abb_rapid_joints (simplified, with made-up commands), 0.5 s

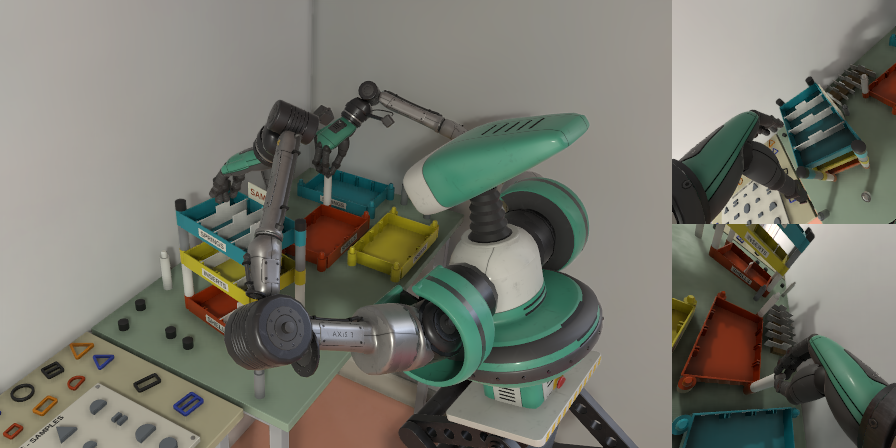R joints 110 46 -77 58 119 -79 -64, 671 -253 131, 10 7 -99, 25 96 9, 3, tips 15 36 124, 24 54 125, 6 55 124, -10 43 56, -22 42 50. L joints 151 65 -83 113 97 -100 49, 456 237 336, 0 0 -100, -100 0 0, 96, tips 15 12 123, 21 -106 124, 4 -106 125, -13 -107 122, -28 -104 102. Torso joints 114. Base. Camera -305 1003 978, 51 -67 -53, -78 -62 3
T_ROB_R: MoveAbsJ [109.8,45.7,-77.5,58.5,119.2,-78.7,-63.9], v10, fine, tool0;
T_ROB_R: g_MoveTo 3.1;
T_ROB_R: Set_thumb [14.7,36.1,123.7];
T_ROB_R: Set_index [23.8,53.8,124.6];
T_ROB_R: Set_middle [5.6,54.6,123.8];
T_ROB_R: Set_ring [-10.0,43.3,55.6];
T_ROB_R: Set_little [-21.8,41.7,50.5];
T_ROB_L: MoveAbsJ [151.3,64.8,-83.4,112.6,97.3,-100.3,48.6], v10, fine, tool0;
T_ROB_L: g_MoveTo 96.0;
T_ROB_L: Set_thumb [15.1,12.0,123.1];
T_ROB_L: Set_index [21.1,-105.7,124.2];
T_ROB_L: Set_middle [4.0,-106.2,125.3];
T_ROB_L: Set_ring [-12.5,-106.9,121.5];
T_ROB_L: Set_little [-28.1,-104.4,102.2];
Set_torso [114.2];
Set_base [0.0,0.0,0.0];

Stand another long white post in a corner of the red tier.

T_ROB_R: MoveAbsJ [110.2,45.2,-77.3,57.7,118.7,-80.0,-63.5], v10, fine, tool0;
T_ROB_R: g_MoveTo 0.0;
T_ROB_R: Set_thumb [15.3,46.6,120.3];
T_ROB_R: Set_index [22.7,49.7,123.1];
T_ROB_R: Set_middle [5.4,49.5,122.2];
T_ROB_R: Set_ring [-10.2,43.6,55.3];
T_ROB_R: Set_little [-21.4,41.7,50.5];
T_ROB_L: MoveAbsJ [151.5,64.6,-83.3,112.3,97.4,-100.5,48.6], v10, fine, tool0;
Set_torso [113.1];
